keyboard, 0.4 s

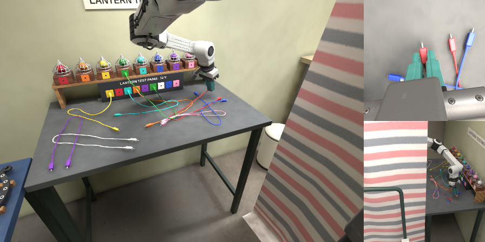R 163 433 961, 25 94 22, 66 0 -75, 11. Base. Camera 1309, 1 56 83, 100 -1 0

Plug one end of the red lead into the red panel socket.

> a73 r65 s17 q11 l1 x11
